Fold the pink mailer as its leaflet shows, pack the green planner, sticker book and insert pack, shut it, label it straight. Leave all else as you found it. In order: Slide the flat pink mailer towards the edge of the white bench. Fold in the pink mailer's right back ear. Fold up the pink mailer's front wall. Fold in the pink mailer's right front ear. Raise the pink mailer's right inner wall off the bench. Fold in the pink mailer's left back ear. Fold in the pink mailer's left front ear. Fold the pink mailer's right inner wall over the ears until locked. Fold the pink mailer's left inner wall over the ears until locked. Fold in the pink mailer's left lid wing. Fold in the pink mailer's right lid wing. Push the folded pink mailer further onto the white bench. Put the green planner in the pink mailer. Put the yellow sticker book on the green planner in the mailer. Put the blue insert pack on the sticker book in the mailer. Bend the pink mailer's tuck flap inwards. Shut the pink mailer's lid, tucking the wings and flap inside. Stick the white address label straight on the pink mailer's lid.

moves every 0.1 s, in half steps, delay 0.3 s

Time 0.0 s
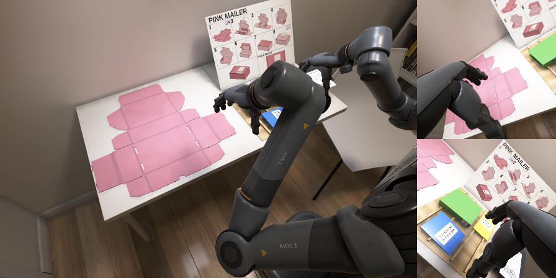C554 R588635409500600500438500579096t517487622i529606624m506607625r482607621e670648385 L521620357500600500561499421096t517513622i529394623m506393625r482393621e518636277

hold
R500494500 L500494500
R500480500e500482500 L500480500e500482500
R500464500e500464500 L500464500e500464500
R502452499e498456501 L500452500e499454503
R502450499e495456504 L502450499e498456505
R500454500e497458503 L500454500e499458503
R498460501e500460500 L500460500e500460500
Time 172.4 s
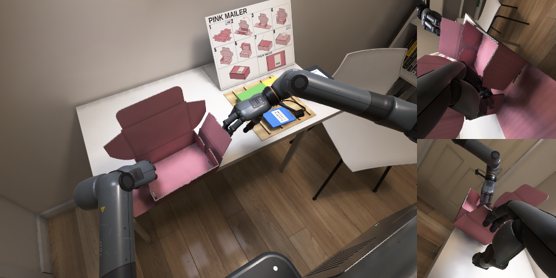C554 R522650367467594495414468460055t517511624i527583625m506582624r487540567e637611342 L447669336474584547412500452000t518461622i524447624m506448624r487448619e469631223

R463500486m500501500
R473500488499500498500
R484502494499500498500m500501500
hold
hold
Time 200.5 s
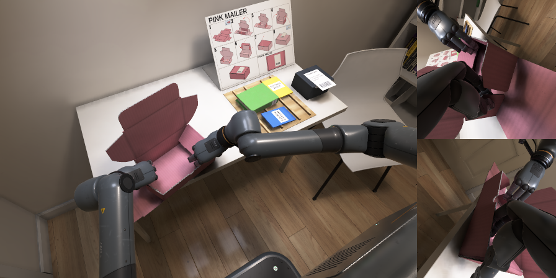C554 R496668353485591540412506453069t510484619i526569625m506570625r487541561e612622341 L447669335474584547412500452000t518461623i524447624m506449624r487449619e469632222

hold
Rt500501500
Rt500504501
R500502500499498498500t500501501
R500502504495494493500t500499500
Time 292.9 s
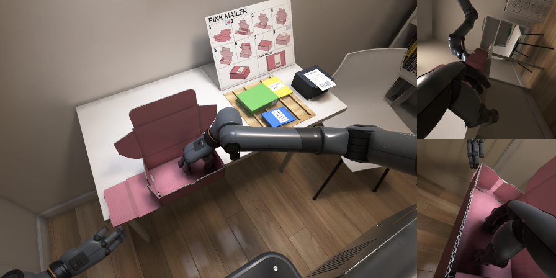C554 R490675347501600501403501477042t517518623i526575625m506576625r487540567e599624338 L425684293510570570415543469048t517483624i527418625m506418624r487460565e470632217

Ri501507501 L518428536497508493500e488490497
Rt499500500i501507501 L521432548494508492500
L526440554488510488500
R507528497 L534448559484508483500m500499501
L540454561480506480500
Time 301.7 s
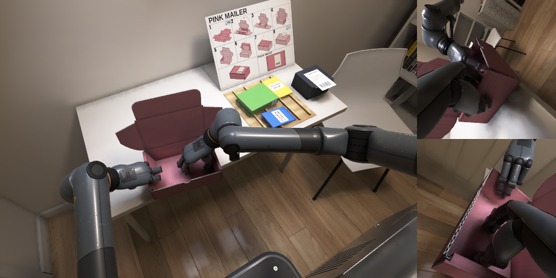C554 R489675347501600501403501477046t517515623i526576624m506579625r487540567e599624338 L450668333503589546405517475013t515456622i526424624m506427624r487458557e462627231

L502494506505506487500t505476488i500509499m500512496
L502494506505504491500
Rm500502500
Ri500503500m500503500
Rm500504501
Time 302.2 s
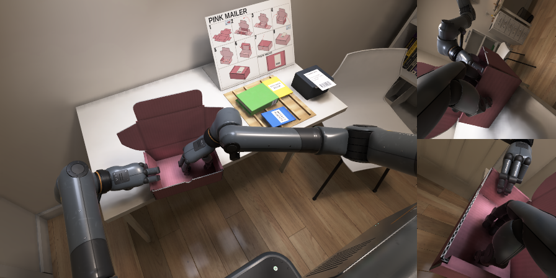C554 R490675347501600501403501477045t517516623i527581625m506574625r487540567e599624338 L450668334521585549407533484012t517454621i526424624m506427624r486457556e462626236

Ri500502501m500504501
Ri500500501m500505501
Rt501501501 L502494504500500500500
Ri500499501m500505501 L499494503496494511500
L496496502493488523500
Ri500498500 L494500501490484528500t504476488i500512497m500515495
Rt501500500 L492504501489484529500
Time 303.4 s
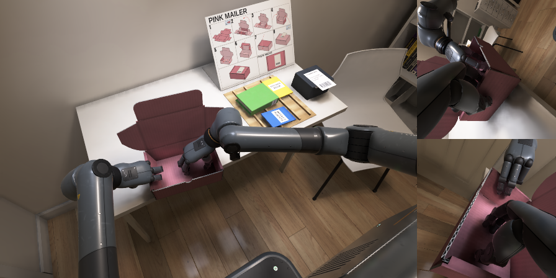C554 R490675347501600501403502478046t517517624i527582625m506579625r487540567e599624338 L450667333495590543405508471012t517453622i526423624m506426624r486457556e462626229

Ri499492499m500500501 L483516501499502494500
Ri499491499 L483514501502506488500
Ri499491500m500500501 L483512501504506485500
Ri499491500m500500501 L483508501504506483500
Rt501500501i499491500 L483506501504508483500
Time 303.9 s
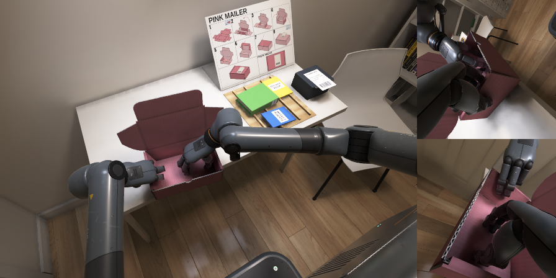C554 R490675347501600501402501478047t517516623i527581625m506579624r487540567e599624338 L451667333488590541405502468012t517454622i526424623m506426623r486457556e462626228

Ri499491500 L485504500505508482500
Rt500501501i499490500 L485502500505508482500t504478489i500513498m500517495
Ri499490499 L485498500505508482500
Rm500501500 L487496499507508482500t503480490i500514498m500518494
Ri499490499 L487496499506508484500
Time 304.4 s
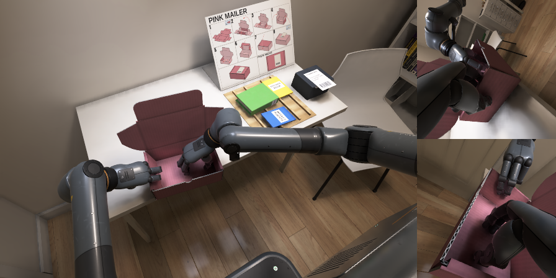C554 R489675347501600501402501478047t517515623i527579625m506578625r487540567e599624338 L450668333506589546405519476011t517452621i526423624m506425624r486457556e461626231

Rt500501500 L487496499503506488500
L489494500503502492500
Rt500502500
Lt502482491i500514497m500519493
hold
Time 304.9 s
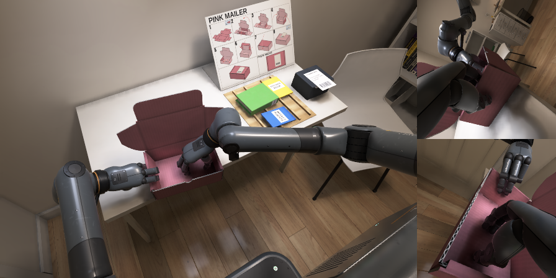C554 R489675347501600501403501478045t517515624i526577625m506578625r487540567e599624338 L449668333522585549407533485010t517450621i526422625m506425625r486457556e461626237

hold
Rt500502499
hold
hold
Ri499493499 L494494501497494512500
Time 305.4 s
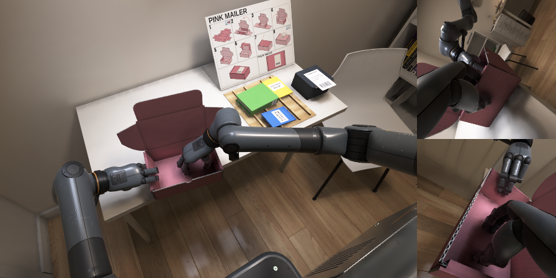C554 R489675347501600501403501478045t517515624i526577625m506578625r487540567e599624338 L449668333523584549407534485009t517450621i526423624m506425625r486457556e461626237

Rt499501500 L496496502491486526500
L498500501489484529500t502483491i500513497
L498506501489484529500
L497510503490484528500
Rt500500501 L494514502491486526500i500511498m500516495
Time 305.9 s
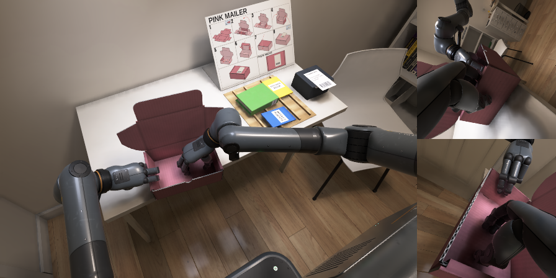C554 R489675347501600500402501478044t517517623i526577625m506578624r487540567e599624338 L449668333512587547405524480009t517450621i526424624m506426624r486457556e461626233

Rt500499501m500500501 L493516503492488521500
Ri500495500 L491518504493492514500
Rt500497501i500498500m500499501 L488516503497498503500t503479489i500510499m500514496
L486516502499502494500
Rt500496500i500502500 L486514502503504486500
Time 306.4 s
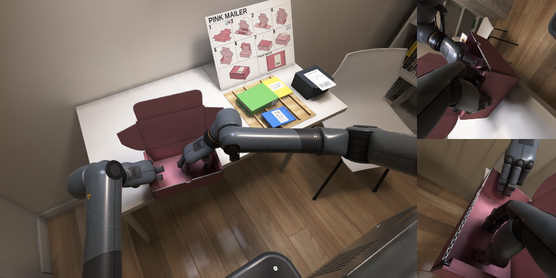C554 R490675347501600501403502478041t516519623i526574624m506579624r487540567e599624338 L450667333486590540405500467009t516453622i526426623m506428623r486457556e461626227

Rt500495500i500503501m500498501 L486512502504506483500
Ri500504501 L486508502505508482500
Rt500495500i500505501 L486506502505508482500
Rt500495500i501507501m500498501 L486504502505508482500t503481490i500511498
Ri501508501 L487502501505510482500
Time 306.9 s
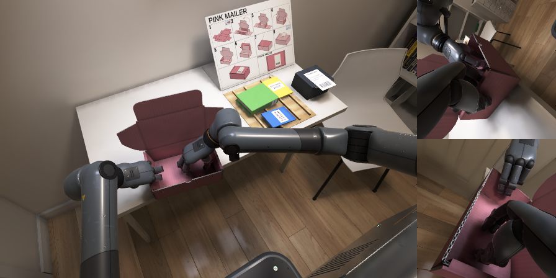C554 R490675347502600502403502478040t517518624i526572624m506579624r487540567e599624338 L450667333494590543405508470009t516452622i526426624m506427623r486457556e461626228

Ri501509501 L487500501505510482500
Ri501510501 L487496501506508480500t502482492i500511498m500516495
Ri501510501m500497501 L489496500505506482500t502483492i500512498
Ri501510501 L489496500505506487500i500511498
Rt501499501i501508501 L494496501503504492500t502481491i500512498m500517494
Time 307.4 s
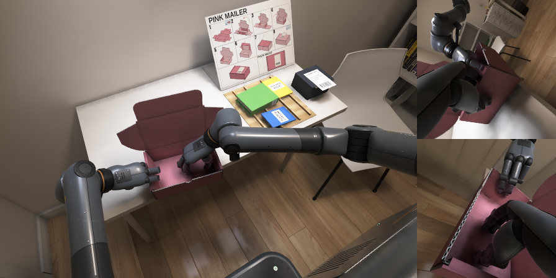C554 R490675347501600501403501477044t517515623i526572624m506579624r487540567e599624338 L449668333513587547405525480008t517451621i526425624m506427624r486457556e461626234

Ri501507501 Lt502480491i500511498
Rt501501500 Li500510498m500516494
Ri500505501m500501501 Lt503479491i500509498m500516494
Rt501501500 Lt503479490i500509498
Li500509497
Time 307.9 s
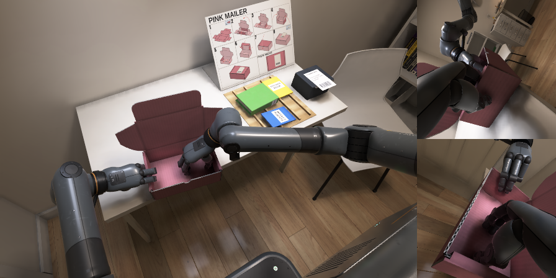C554 R490675347501600501403501477047t517514624i526579625m506576625r487540567e599624338 L448668333523584549407534485004t516451622i526429624m506430624r486457556e461625237

Rt500502500i500504500m500502501 L499498503500500500500t502481491i501508498m500515494
L501504502496494511500t502485493i501507498m500513494
Rt500502500i500503500 L503512503493488523500t502486494i501505499m500512495
Rt500503500m500502501 L505520502489484529500t502488495i501504499m500511495
Rm500502501 L506528504487484530500t502489495i501503499
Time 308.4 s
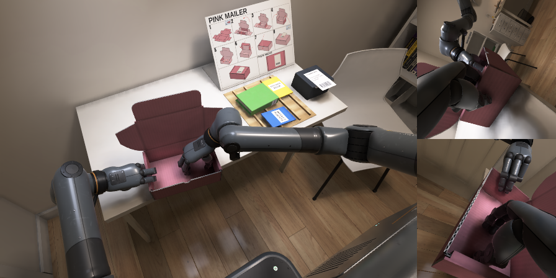C554 R490675347501600501403501477047t517514624i526579625m506576625r487540567e599624338 L448668333520585549407532484004t516450622i526429624m506430625r486457556e461625237

Ri500501501m500502501 L506536504487484530500t502490496i501503500
L503542503488484527500i501502500m499510497
Ri500500501 L498538501492490517500i501501500m499508498
Ri500499500 L496542500t504485494i500502500m500506500
Rt500502499i500498500m500502500 L493544499
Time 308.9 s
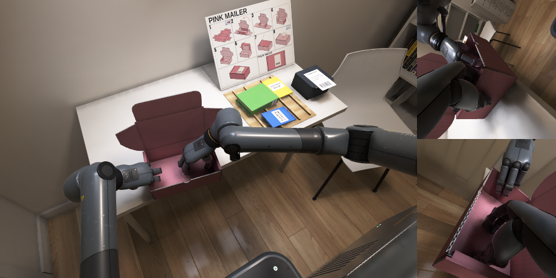C554 R490675347501600501403501478047t517515624i527580625m506577625r487540567e599624338 L449670333490590542405504469005t515451622i526430623m506431623r486457556e461626229

Ri500497500 L493546499t504486494
L493548499
Rt500499500i500496500 L493550499
L493552499489498500500
Ri499495500
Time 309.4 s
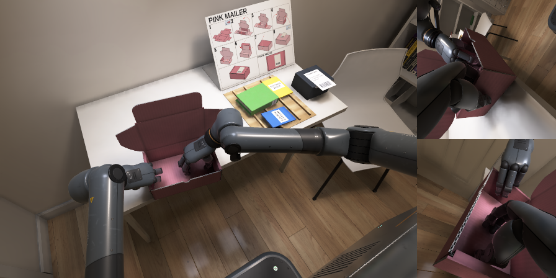C554 R490675347501600501402501478045t517518623i527581625m506578625r487540567e599624338 L449670333484589543406499467005t515450622i526429624m506429624r486457556e462626227

Rt500498501i499494500
Rm500500501
Rt500498501i499493500
hold
R503526503t500497500i499493500 L493550499
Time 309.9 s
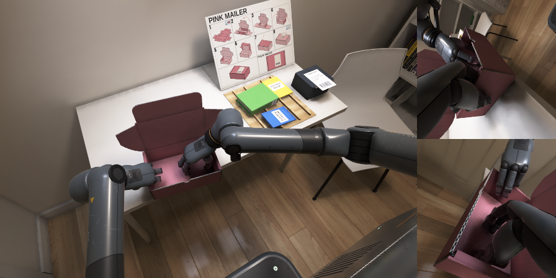C554 R490675347501600501402501478045t517517623i527580625m506578625r487540567e599624338 L448670333484589543406499466005t515450622i526429624m506429624r486457556e462626227

R503516503499498494500m500501500 L493542499
R503506503498500496500t501498500 L492532497
R501494502499500498500t501500500 L494522496
R496484502500500500500t500501500i500496499 L494514496
R494484502501496502500i500502500m500499500 L496512495494496501500
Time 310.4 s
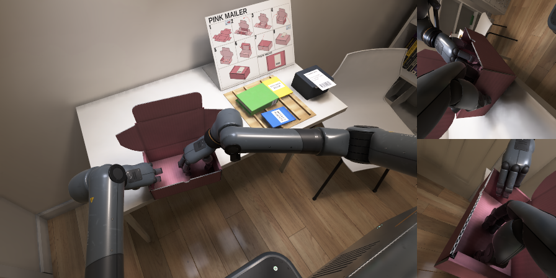C554 R490675346501600501402501478046t516515624i526577625m506578625r487540567e599624338 L448670333484589542406499466005t515450622i526429624m506429624r486457556e462626227

R497494503500492500500t500501500i500504500 L499512492496492500500
R498498505500488500500i500505500 L503512486496488500500
R499500507500484500500 L506512480496484502500
R499502507500484500500 L510512478496482502500
R499502507500484500500 L510510478496482502500
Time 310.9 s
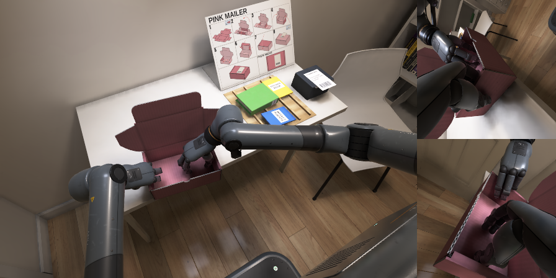C554 R490673347501600501403501475045t517515624i526575625m506578625r487540567e600623339 L448670333483590540407499463005t515450622i526428624m506429624r486457556e462626226

R500502504500486500500 L508510483496486502500
R499500503500492500500 L503510488497490499500
R498500501500496500500
hold
L500510496
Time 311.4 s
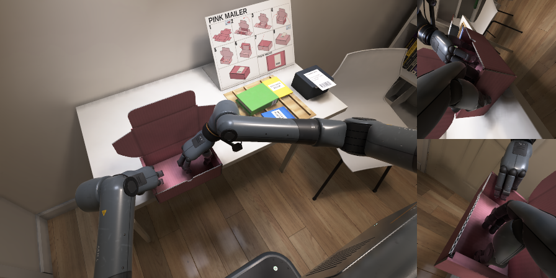C554 R490673349500600501408501461046t517515624i526578625m506578625r487540567e597620341 L450670329476590537413497451005t515450622i526428624m506429624r486457556e465628218

R500502500
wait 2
R499508503500504500500
R497514503500510500500
R495522504499516498500
R493526505499518498500
R495522504499516498500
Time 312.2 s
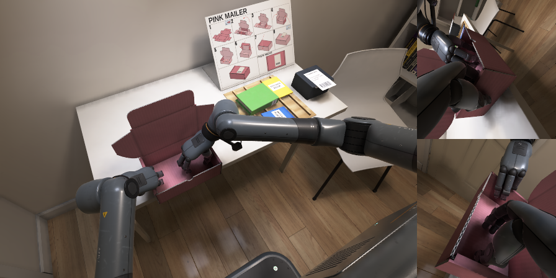C554 R490673349500600501408501461046t517515624i526578625m506578625r487540567e597620341 L450670328476590536414498449005t515450622i526428624m506429624r486457556e465628218

R500528504499512498500t500503500
Rm500501500
Rt501506500
Rt501507500
R503528503t501508500i500501501m500502501
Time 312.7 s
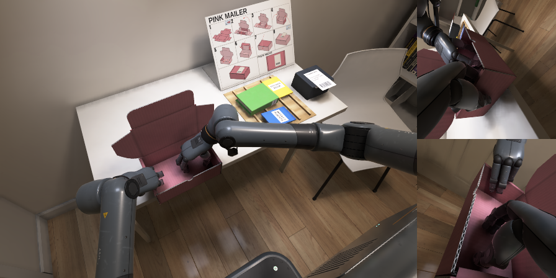C554 R488675350501600501403501474048t516512624i526577624m506577624r487540567e596622339 L451670328476590536414498449005t515450622i526428624m506429624r486457556e465628218

Lt502490496m500507498
Rt501509499 L500510500t501497499i500501500m500502500
Rt501510499 L502508499495500498500t500501500i500499500m500499500
Rt501511499 L503508501t500501500i500498500m500498500
R503528503501502497500 L503506503496500495500t501501499i500497500m500498500
L502502506496500495500t501501499i500497500m500497500
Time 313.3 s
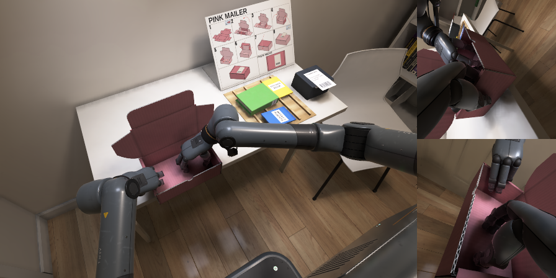C554 R488675350501600500403501475047t516513624i526577625m506577624r487540567e596622339 L451670328476590536414498449006t515451622i526428624m506429624r486457556e465628218

Ri500502501m500503501 L501498508494500496500t501506499i501494500m500494500r500501502
L501488508491500495500t502519500i501489500m500489500r500501505
L499476507485500491500t503527499i501487500m500487500r500503507
Ri500503500 L495460509479498487500t502527500i501492500m500492500r500502507
Rt500504500m500502500 L491448510474498485500t500514500i500498500m500498500r500501505
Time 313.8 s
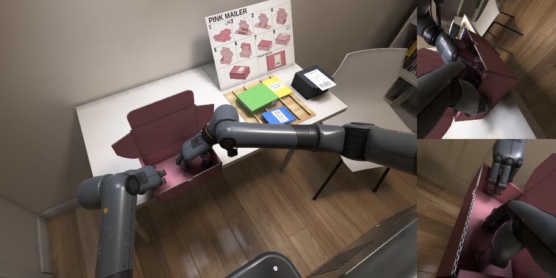C554 R488675350500600500403501475042t517518623i526576625m506577625r487540567e597622339 L452669328479592532414498449019t515459623i526423624m506423624r487458557e465628220

L487444506472496482500t499504501i500502500m500503500r500500503
Rt500503500i500503500 L478444499475494478500i500503500m500504500
L461454486483486475500i500504500m500505500r500500501
Rt500502500 L446464476491478474500i500504500m500504500
Rt500501501 L434474474498474475500i500505500m500505500
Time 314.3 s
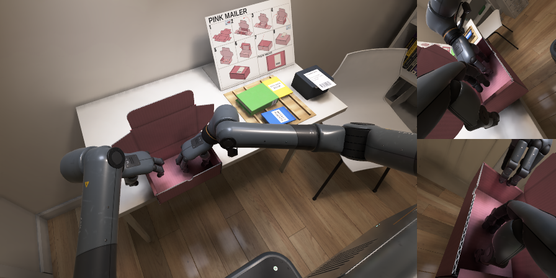C554 R488675350501600501403501475042t517518623i526577625m506578624r487540567e597622339 L451656329491599512415499448054t517485623i527414624m506415625r487460566e458622229

L428480481503472477500i500505500
Rt500501501 L420488496508472479500
Rt500500501 L415494511514472483500
Ri500503501m500501501 L421500528518470486500i500501500
Rt500499500 L433504542519470488500
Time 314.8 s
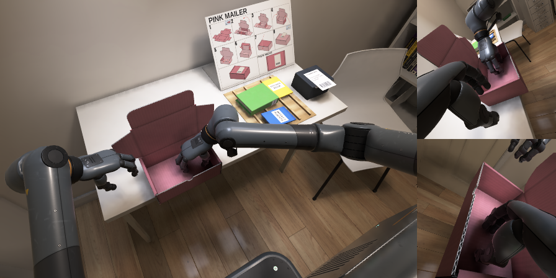C554 R488675350501600501403502475043t517518624i526577624m506578624r487540567e596622339 L437647322512599509430515430046t517484623i526421624m506422625r487460566e454618230

L456508565517474488500
Rt500499500 L483512575518478490500
Rt500499500i500504501 L516512556517484493500
Ri500505501 L541510524513490494500
Rt500498500 L548508486506488499500
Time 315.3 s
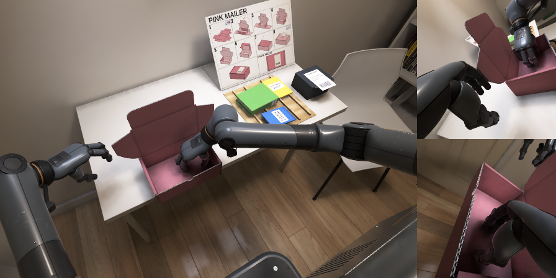C554 R488675350501600501403501475043t517517624i526576625m506577625r487540567e596622339 L420646334521593529453536419045t517484623i526422624m506422625r487460566e454618236

L547504462503482501500
Rt499498500 L550502459500476500500
Ri501506500 L556502469500474500500
Rt499498500 L562504488500472500500
Rt499498500 L568504505500472500500i500500501
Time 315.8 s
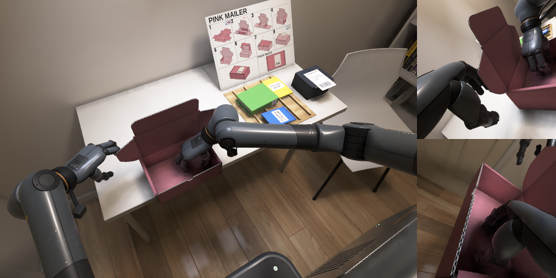C554 R488675350501600501403501475043t517517624i526576625m506577625r487540567e596622339 L431647333518590539467543416045t517484623i526422624m506422625r487460566e462627228

L566504521498476501500
Rt499497500i501507500 L562504532496480502500e544528505
L557502521490484502500i500498500
L555498500479486502500
Rt499497501m500502501 L544496481472484501500
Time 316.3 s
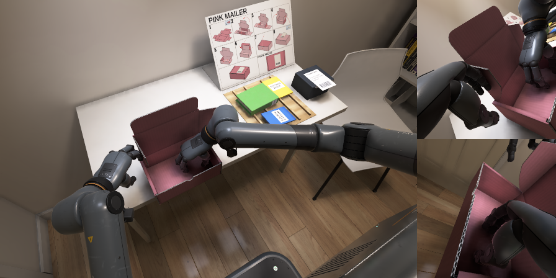C554 R488675350501600501403501475044t517517623i526577624m506578625r487540567e596622339 L447647332506591542489542410044t517484623i526424625m506422625r487460566e475634213

Ri500503501 L536498471470482500500i500498500
L529502476470480500500
Ri500501501 L525510493467478499500
L518526536469476498500i500501500
Ri500500501 L510544572471476498500
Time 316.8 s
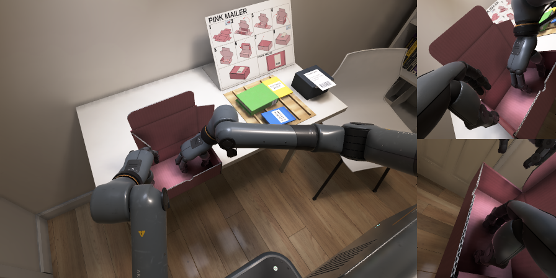C554 R488675350501600501403501475046t517517623i527581625m506577624r487540567e596622339 L460646327500597523504523403045t517484623i526422625m506423625r487460566e481638214

L506564574477480497500
Ri500499500m500502500 L503580553486486497500
Rt499496500 L500592526494494501500
R506530504 L499598507
Ri500498499 L497584499
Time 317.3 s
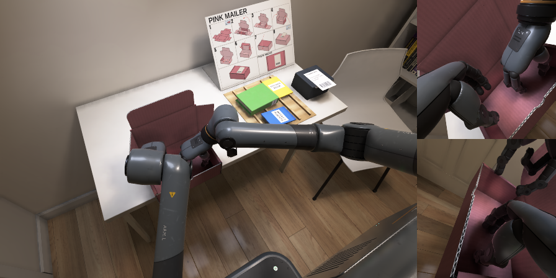C554 R488675350500600500403500475046t517516624i527580625m506578625r487540567e596622339 L464656337500600499524499403045t517484623i526423625m506423625r487460566e479639231

Ri500498500 L497562499
L498542501
Rt499498501m500501501 L498530501
L497530499i500498500
Ri500497500
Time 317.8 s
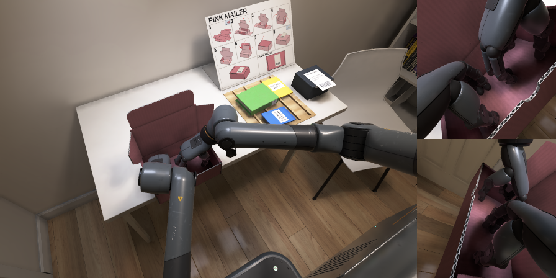C554 R487675349501600501403501476047t517515623i526579625m506578624r487540567e596622339 L464675339499600498526499403044t517484623i526424625m506422625r487460566e483641230

Ri500496500m500499500 Li500497500
hold
R507526506t500495500i500498500m500501500 Li500496501
R509506505497498499500
R509478507498496501500t500494500
R505436507500494504500t500498500m500501500 Lt501499501i500495501
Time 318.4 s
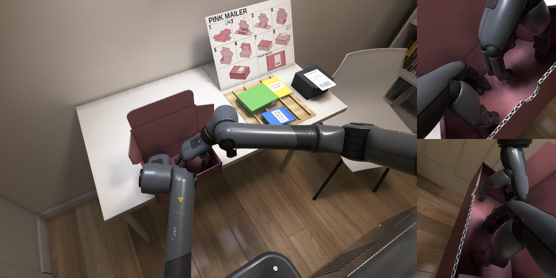C554 R487675349501600501403501476046t517516624i526579625m506579625r487540567e596622339 L464675339499600499526499403044t517484623i526424624m506423624r487460566e484641230

R505406507498494505500t500501500i500501500m500500499 Li501494501
R517408510498496505500t500503500i500502500m500500499 Lt501498501i501493501m500498501
R532422519497498508500m500499500 Li501493501
R559448531497502508500 Lt501498500i501492501
R579470542496506511500
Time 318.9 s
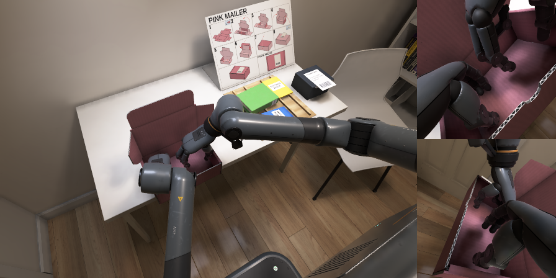C554 R490663350498600500404498473051t516511624i526578625m506580625r487540567e600620342 L464675339499600499526499403044t517485624i526425624m506423624r487460566e484641230

R587482549496508511500
R586486558495510513500 Li501491501
R571490574496512517500
R555494587495516519500 Li501490501
R539498594494520522500 L499530498
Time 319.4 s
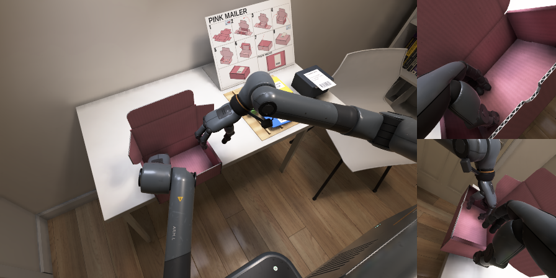C554 R507649357489599498404488476049t517514624i527579625m506579625r487540567e619618343 L464675339499600499525499403044t517484624i526425624m506423625r487460566e484641230

R522502595496522521500
R490506587498522520500 Li501490501
R461508571498524520500 Li501489501
R442510538498518520500 Lm500499500
R440510502501512517500
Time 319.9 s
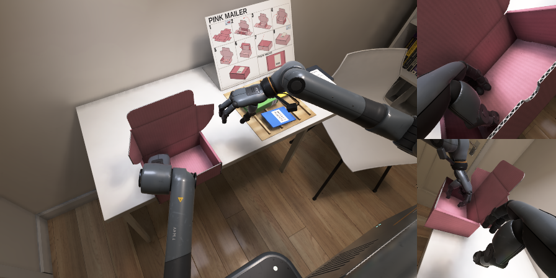C554 R520646379469595498405469492049t517514624i527579625m506579625r487540567e632618339 L464675339499600499525499403044t517484624i526424625m506422625r487460566e484641230

R464510472502510510500 Li501488500
R494508452500512504500
R510506443501518502500
R509506440500524500500
R493506438500528500500
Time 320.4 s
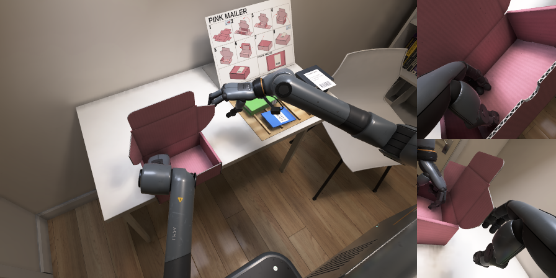C554 R509647385454589503411454506049t517514624i527579625m506579625r487540567e626624336 L464675339499600499525499403044t517484624i526424625m506422625r487460566e484641229

R477504442500528500500 Li501491501
R461504450499528498500
R450506456498526496500 Lm500500501
R446506460498522494500
R449504463496516491500
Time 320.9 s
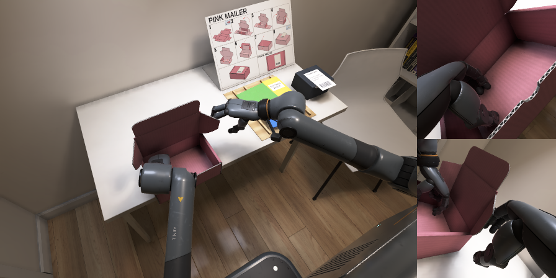C554 R510647369454588513416453525048t517514624i526579625m506579625r487540567e629636318 L464675339499600499525499403046t517484624i526421624m506422624r487460566e484641230

R467502460491514484500e454508485 Li501492501
R488500453488514477500i500502499e472500506
R503498451484516474500e481496517 Lt501499500
R511498454484518474500e480494520
R511500465486516478500i500501500e480494515
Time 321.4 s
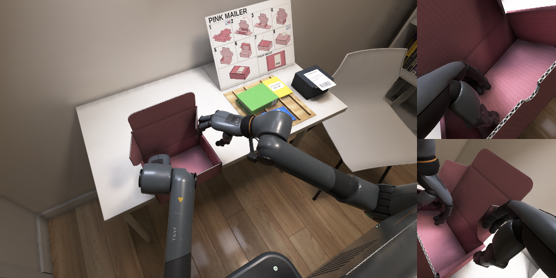C554 R499646357463591519419459542048t517514624i526578625m506579625r487540567e613644305 L464675339499600499525500403046t517484624i526421625m506422625r487460566e484641229

R507500475490512482500i500500501m500501500e484494518 Li501492500m500501500
R500502489493506490500i500499501e489494516 Li501493500
Lm500501499
R497504503
hold
